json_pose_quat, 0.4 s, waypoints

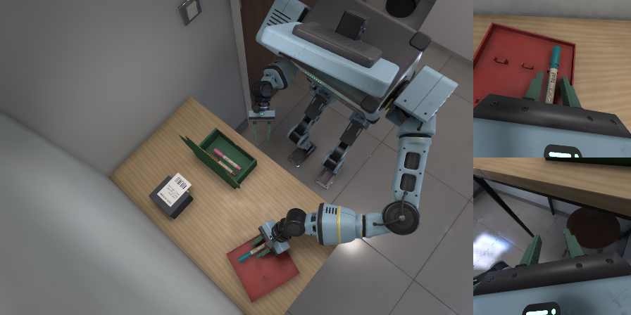R 321 -158 745, 62 53 -57, 65 -76 0, 44. L 691 147 822, 70 -23 -68, -31 -95 0, 35. Base. Camera 728 247 2040, -19 -31 -93, -68 73 -10
{"right": {"position": [0.321, -0.158, 0.745], "rotation": [0.160, -0.830, -0.308, -0.436], "gripper": 0.044}, "left": {"position": [0.691, 0.147, 0.822], "rotation": [0.063, 0.904, -0.145, 0.397], "gripper": 0.035}, "base": [0.000, 0.000, 0.000]}

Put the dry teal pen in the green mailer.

{"right": {"position": [0.321, -0.158, 0.746]}, "left": {"position": [0.691, 0.147, 0.823], "gripper": 0.011}}
